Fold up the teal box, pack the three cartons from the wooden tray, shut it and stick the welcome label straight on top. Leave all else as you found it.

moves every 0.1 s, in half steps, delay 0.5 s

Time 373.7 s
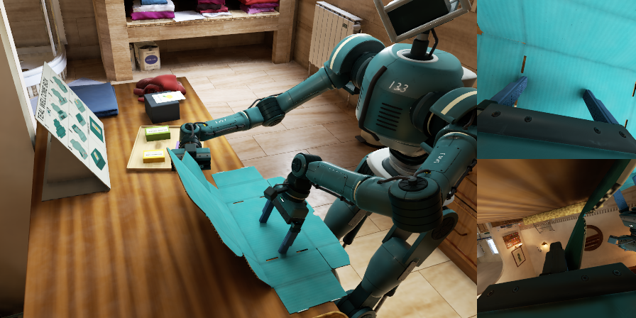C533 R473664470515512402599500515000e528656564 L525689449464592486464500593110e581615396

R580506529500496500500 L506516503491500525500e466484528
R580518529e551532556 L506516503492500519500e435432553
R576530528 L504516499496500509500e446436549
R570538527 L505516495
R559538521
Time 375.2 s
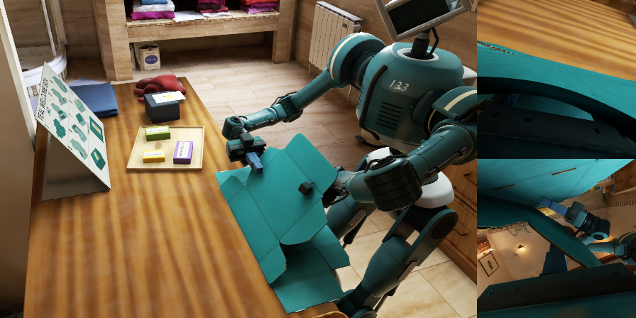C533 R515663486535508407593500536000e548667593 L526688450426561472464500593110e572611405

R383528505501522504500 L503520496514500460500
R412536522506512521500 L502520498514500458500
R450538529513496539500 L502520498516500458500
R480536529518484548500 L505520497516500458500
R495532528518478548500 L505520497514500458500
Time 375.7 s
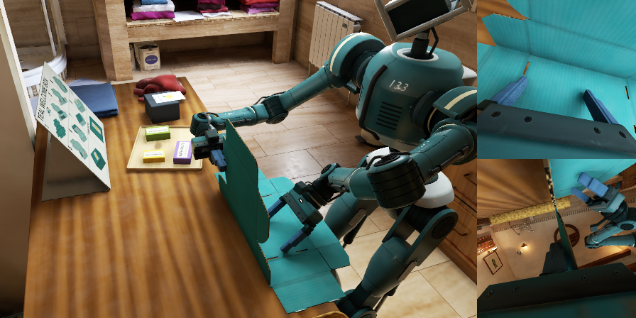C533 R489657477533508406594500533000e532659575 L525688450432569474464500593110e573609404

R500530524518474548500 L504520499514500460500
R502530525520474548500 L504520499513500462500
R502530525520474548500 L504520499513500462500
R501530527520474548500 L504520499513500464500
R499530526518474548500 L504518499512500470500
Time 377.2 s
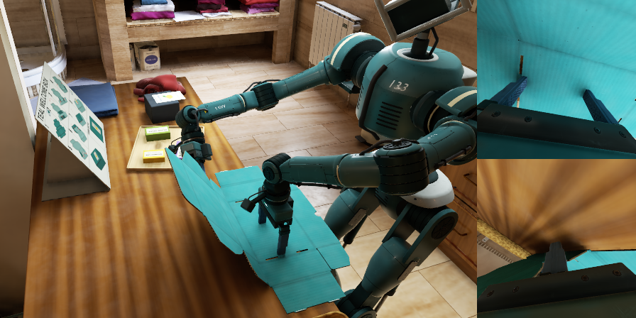C533 R478685491525571434533558574000e523646574 L525690450499600500464500593110e573601404

hold
R498502498
R496502497
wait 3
R517490517502502500500
R534480535502504500500
R550472536500504500500
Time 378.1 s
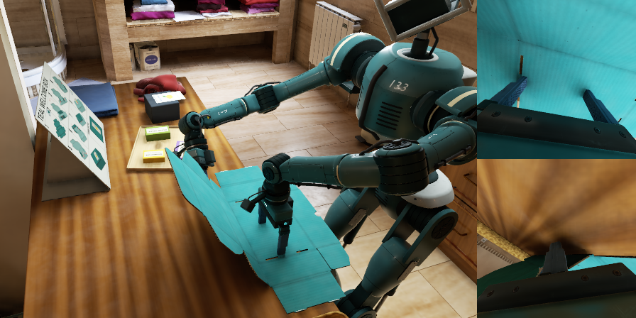C533 R480687488525570434533558574000e524648572 L525690450500600500464500593110e573601404

R557470521
R563474499500502500500
R562482481500502502500
R556494460499508508500
R541500444495514513500e511522498
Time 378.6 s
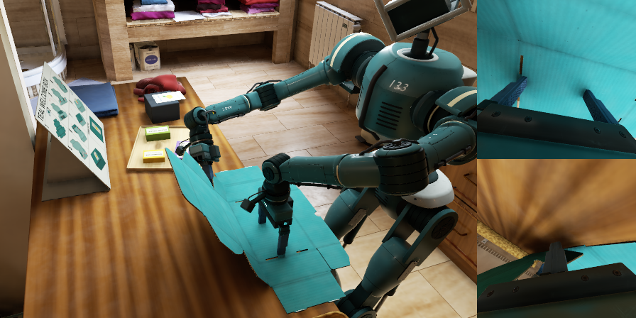C533 R484684493524571434534558574000e526649579 L525690450500600500464500593110e573601404

R522510435497518518500e507526483
R506516432496520520500
R493522440497514516500
R484524452499508508500
R485516473
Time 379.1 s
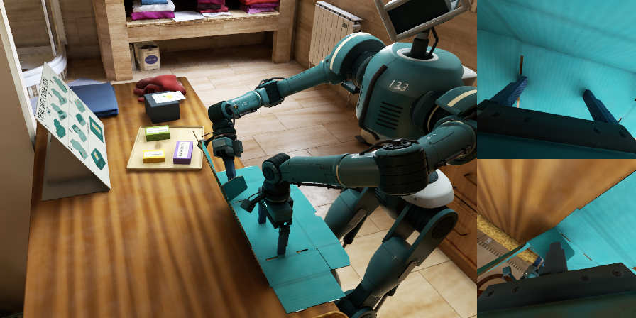C533 R500679489517571432535560572000e530651589 L525690450500600500464500593110e573601404

R496502491
R506474511
R514446523
R517422532
R522418535502498502500
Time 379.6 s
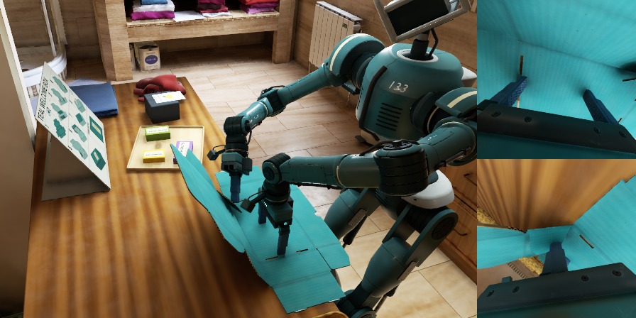C533 R500683475499571429536566566000e531656582 L525690450500600500464500593110e573602404

R546444537512490510500
R570478537527482521500
R587514534536476527500
R594536532539474530500
R596546530539472532500
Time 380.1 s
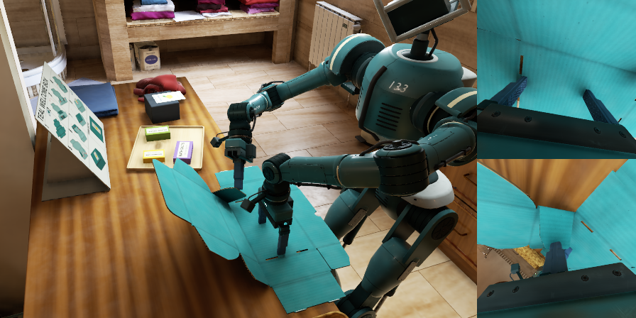C533 R503671479499571429536566566000e530653585 L525690450500600500464500593110e573602404

R594544530539474532500
R594544532541474532500
R594542530541472532500
R593540527539472530500e480496411
R589542527539474530500e473476395 Le500500502
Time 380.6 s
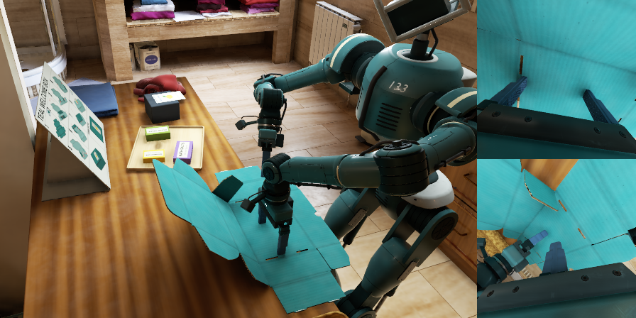C533 R523670489493586449509551585000e527646589 L525690450500600500464500593110e573602404

R565556522532480524500e479468407
R538570513521486516500e488474433
R509574504511492506500e490474464
R491560496506498501500e487470481
R477520492e487466495
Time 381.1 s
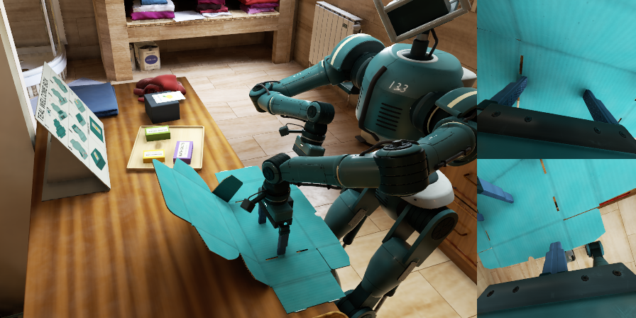C533 R548681497475594477476516596000e523647574 L525690450500600500464500593110e573602404

R472476489
R471442491
R470426488
R462426485501500492500
R453436481506500481500 L508516499500502498500
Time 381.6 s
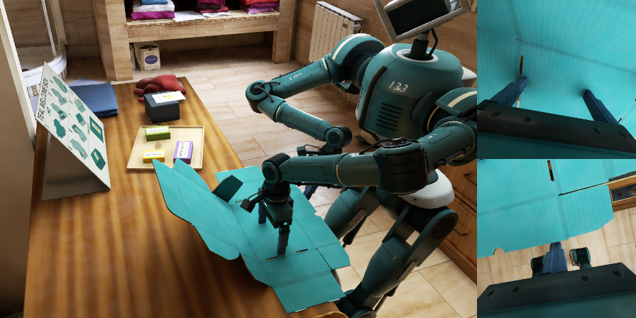C533 R553697499465593488467499594000e519639558 L525690450500600500464500593110e573601404

R443452477512500468500
R437468476514500458500
R430486473514500456500
R429506475511500463500
R437522476507500473500
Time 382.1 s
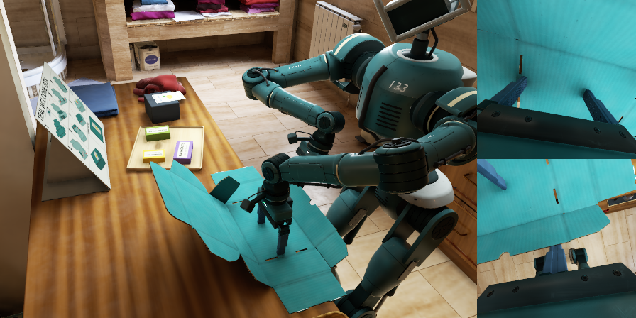C533 R545681496473596491467500594000e515626562 L524690449499600500463500593110e573601404

R449530480505500483500
R468524488
R488510498
R517488507497500508500
R542476516493500517500
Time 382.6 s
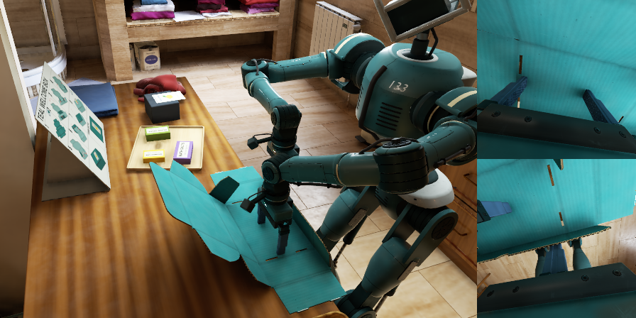C533 R530678490504600502467500594000e514623564 L524690449499600500463500593110e573601404

R565478522491500529500
R574494528488502534500
R568512531481508527500
R551524534473514513500e509534550
R525522531469520490500e520548589
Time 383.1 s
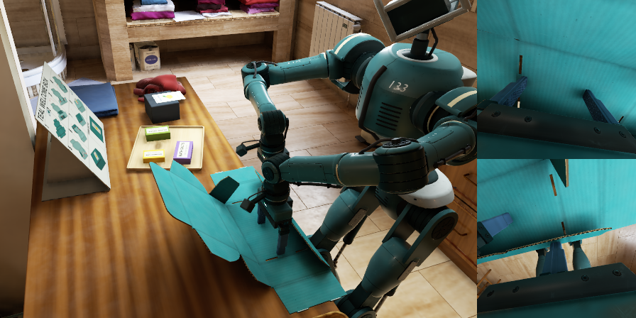C533 R528679489506600502466500594000e515625562 L524690449499600500463500593110e573601404

R503518529469522472500e531540618
R491514527468524464500e541526628
R489514526468524462500
R487512526468524462500
R485512526466526461500
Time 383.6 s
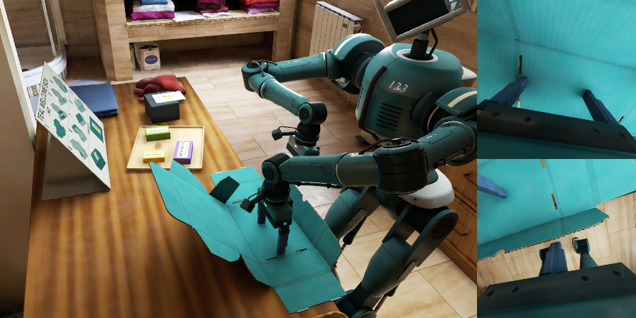C533 R544680497485598485473510596000e515626569 L524690449499600500463500593110e573601404

R487510526466526461500
R487508524468524464500
R486508522472522466500
R487506518476518473500
R492504511486510485500
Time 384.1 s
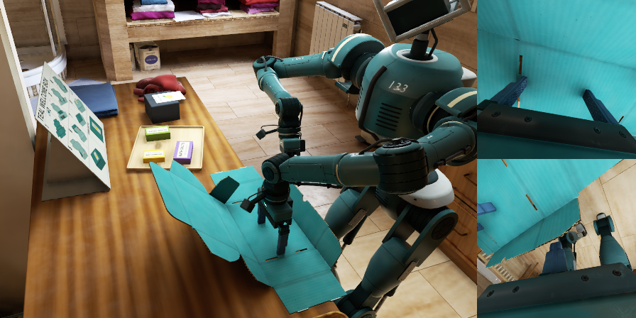C533 R542683504510590458503542591000e526633600 L524690449499600500463500593110e573601404

R497500504495504495500
R498500498
hold
hold
hold
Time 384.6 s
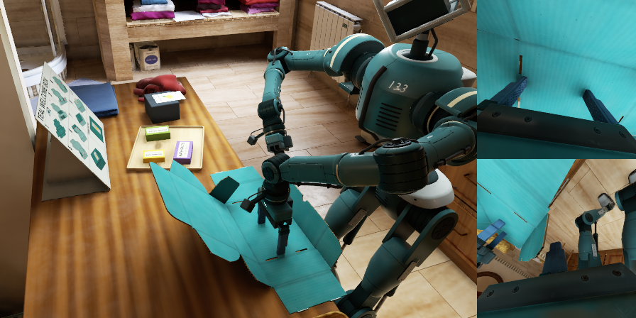C533 R538686511523572434534557575000e540631618 L524690449499600500463500593110e573601404

R474492499500496500500
R445484498500494500500
R431480489500494500500
R433480475
R441484458500498500500
R451490444
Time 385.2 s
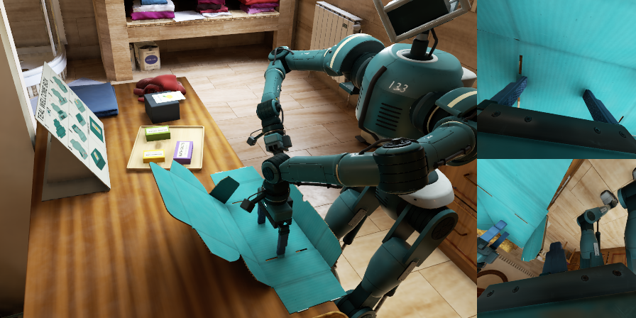C533 R538686511523571433535558574000e541631619 L524690449499600500463500593110e573601404

R476498434e460512442
R497500428
R523508431
R540512440
R548516458
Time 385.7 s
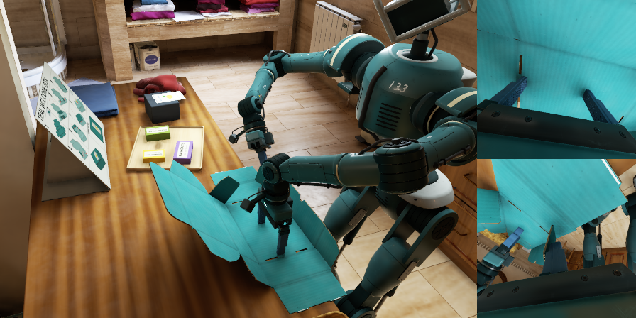C533 R523681506526571434532558575000e535633612 L524690449499600500464500593110e573601404

R547516474
R530512489
R509502496
R486478501
R469452504
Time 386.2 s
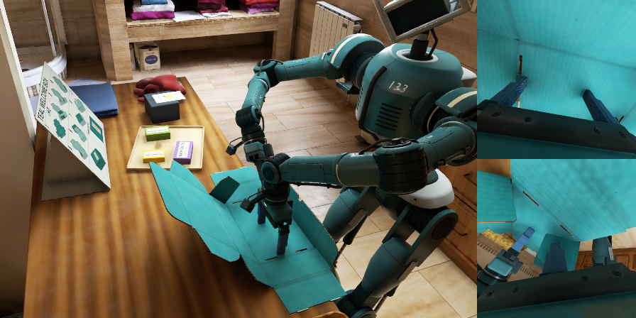C533 R524682489526571435532558575000e527637598 L524690449499600500464500593110e573601404

R462430507
R460420509502502498511
R458424508511510498500
R456436508521518496527
R459462503530526493500
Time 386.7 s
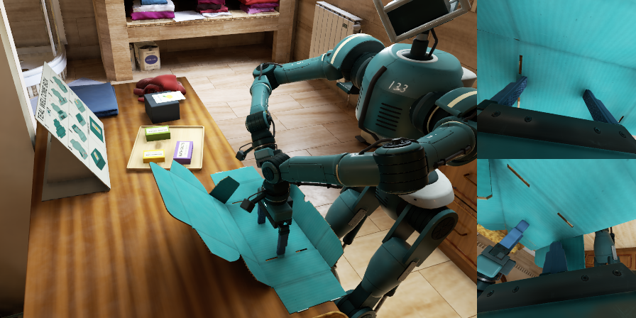C533 R530682486526571434532558575000e526638596 L524690449499600500464500593110e573601404

R462488497538532493527
R464502495540536491500e473458450
R464500495540536491526
R466500498540536491500
R466500498542536492525
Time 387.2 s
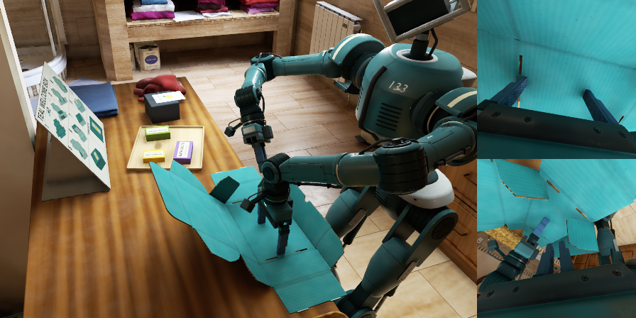C533 R519664488523575438538552577016e523628596 L524690449499600500464500593110e573601404

R466498498542536492500
R468498498540536491524
R468498498540536491500
R470498497540534491522
R472496497538532493500
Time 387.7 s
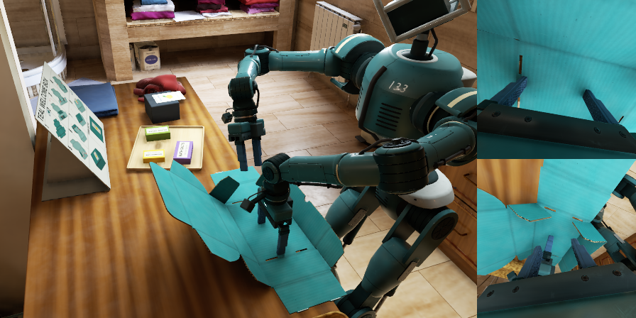C533 R510662488514591462564521574061e516618582 L524690449499600500464500593110e573601404

R474500497534528494500
R484520499521518496500
R496540499
R508542503
R519528508
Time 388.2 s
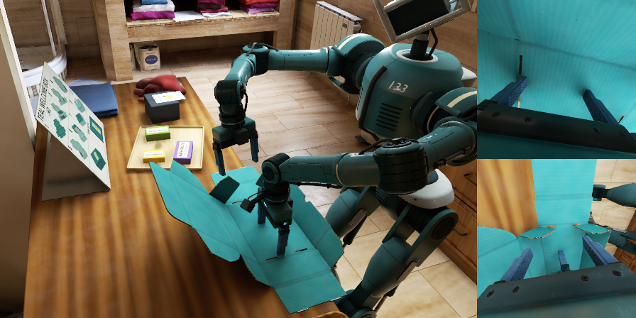C533 R501661487515599494585490551102e513611563 L524690449499600500464500593110e573601404

R530512512
R540504516
R543506518
R543510518
R544516516503500496500
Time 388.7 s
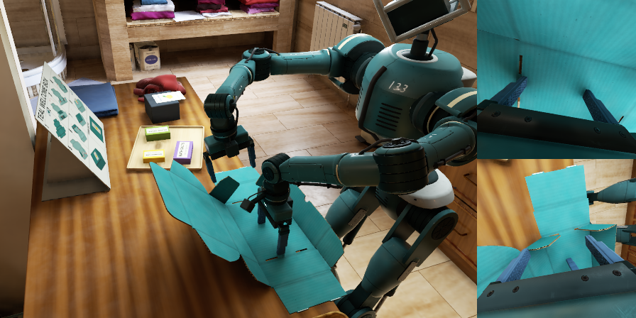C533 R499667487518598507591481537108e514612555 L524690449499600500464500593110e573601404

R542520516503500496492
R528522511500500498500
R513520505498500502486
R500514500500500502500
R498512498502500500491
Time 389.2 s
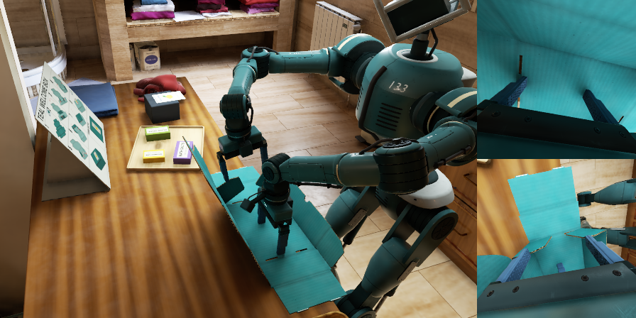C533 R508668491517598507591482537108e513613562 L524690449499600500464500593110e573601404

R492512497
R494512497500500500491
R491512496
R494512497500498502490
R491514496497498508500
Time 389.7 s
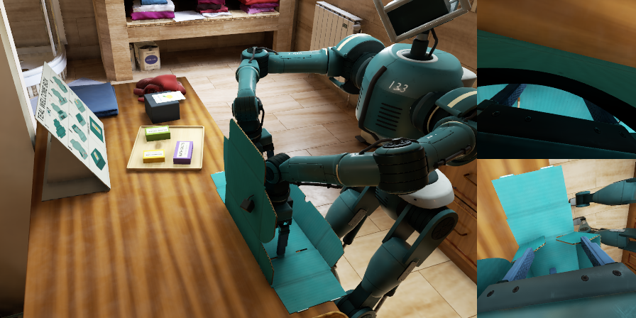C533 R514671493516599506592483537091e513614565 L524690449499600500464500593110e573601404

R492514497496498509492
R492516497496500509500
R494516497496500509497
R494520497497500508500
R496522497499500508500
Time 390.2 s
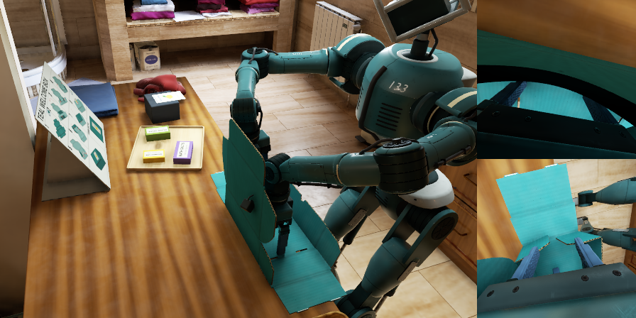C533 R512672493513599505592486536065e513614564 L524690449499600500464500593110e573601404

hold
hold
L509484498502500498460
L512452490507496497460
L514434466518486501460
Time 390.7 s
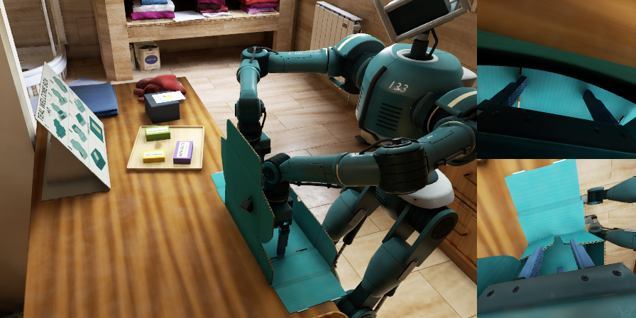C533 R510673492504600501593495537053e513614566 L524690449499600500464500593110e573601404

L523440441532476502460
L531454422542470502460
L532462416546466502460
L526474413546466502460e614526444
L517482408544466502460
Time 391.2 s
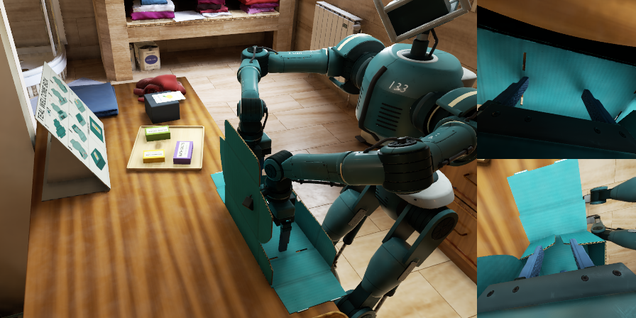C533 R510673492502600501593498537052e513614566 L526685449500600501463499593099e575599402

L502490401544468502460
L493498393544468502460
L474504398542468502464
L454510410538472501500
L423516453524482500500
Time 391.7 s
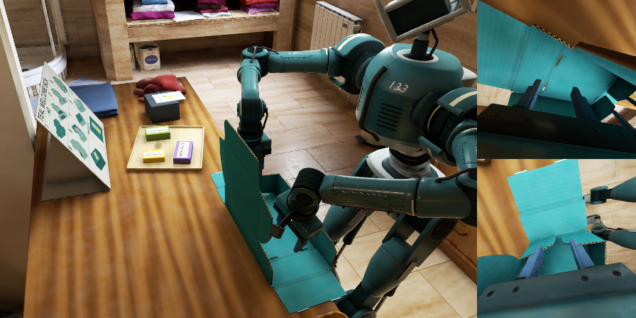C533 R510673492502600501593498537052e513614566 L534673430492593535441467574054e604602383

L405522497e409522528
L421528542e426514527
L454532563e460508517
L503528562497496504500e513496494
L540518548494490509500e559488476
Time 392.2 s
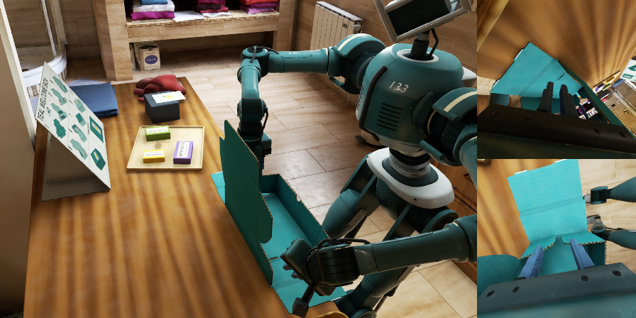C533 R510673491502600501593498537052e513614566 L530672404476574563426444537009e614611380

L557508543491484515500e595484469
L556506551487478518500
L538506558482476521500
L518500558482476521500
L501498547485482517500e498458502
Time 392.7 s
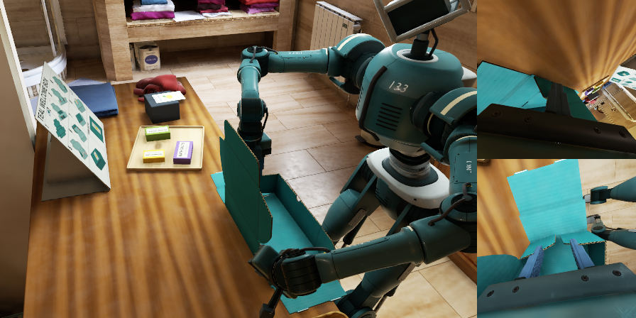C533 R510673491502600501593498537052e513614566 L516679412472571565425442532000e601615384

L494498531488486512500e481456505
L492500523488490508500e472462507
L494502523489492506500e481486505
L489504526486492508500e486514501
L478504529482488509500
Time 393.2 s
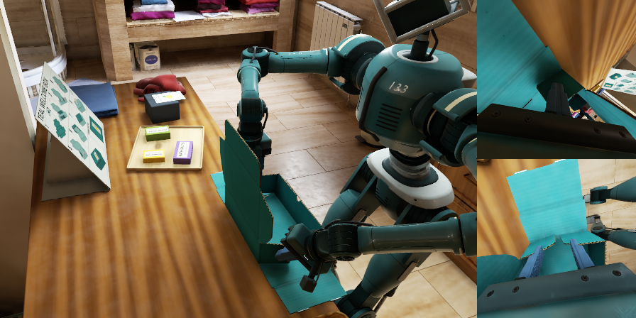C533 R510673491502600501593498537052e513614566 L527680426449572548430433526000e620610379

L466500528475484512500
L455498524479486512500
L448498519486492508500
L460500509493496503500
L483500505
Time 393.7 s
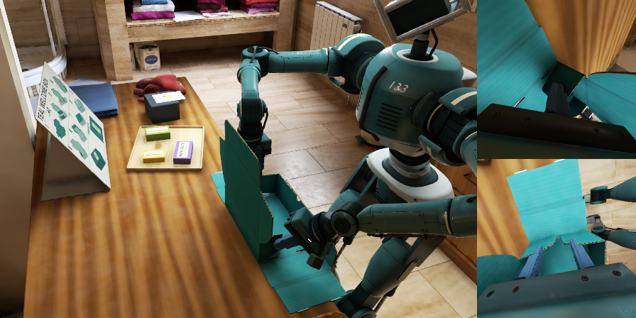C533 R510673491502600501593498537052e513614566 L526680433439572534434430527000e615604380

L519492495
L551478489
L558466484505506495500
L546458484513514486500
L535454484517516483500
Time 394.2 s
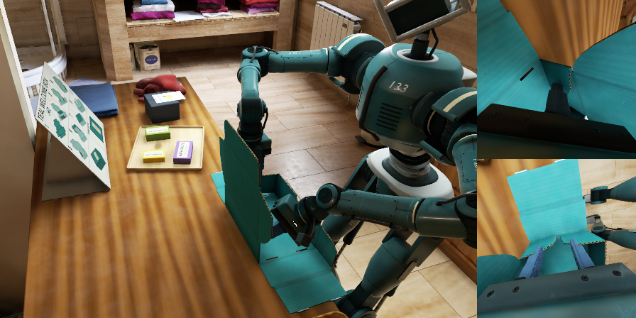C533 R510673491502600501593498537052e513614566 L516679439431571517436430532000e604612383

L541460485522518482500
L553472489522520480500e564498494
L560478493524522480500e564520496
L582486495527524476500e576530498
L611496494531528473500e591528503
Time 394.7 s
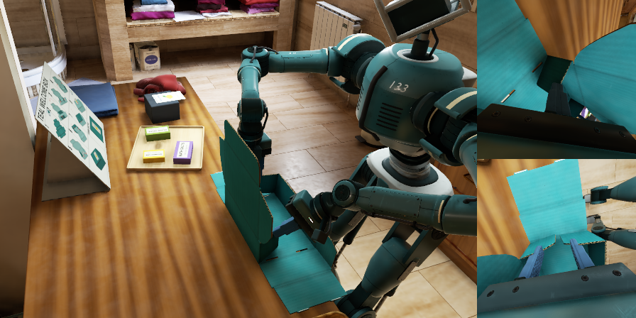C533 R510673491502600501593498537052e513614566 L526673437435573523434432532000e616607380

L614518497529526477500
L592542499524520482500
L552564495515514486500
L510574488
L469558482
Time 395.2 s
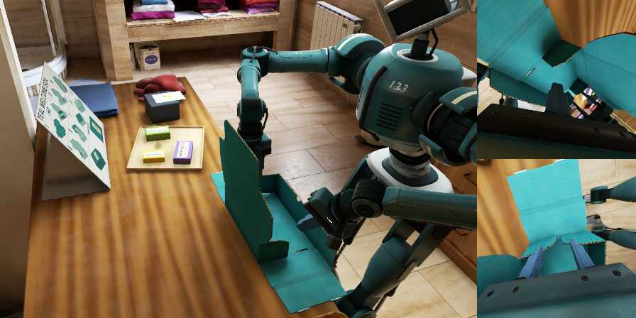C533 R510673491502600501593498537052e513614566 L542665434454575547429437531000e633606378

R500522502 L438544474
L412512494498502498500e404494492
L412500522501504496500e396490501
L431500554501506492500e401490508
L458502576502506490500e417496511
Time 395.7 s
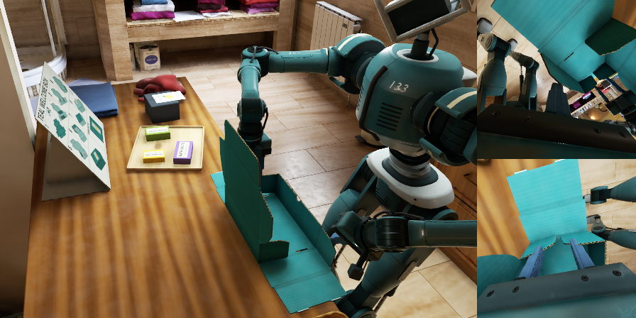C533 R510673491502600501593498537052e513614566 L560674433472570566426440531000e643611379

L487502579501506492500e443494512
L512500569
L516500544500502498500
L509500520
L490492490
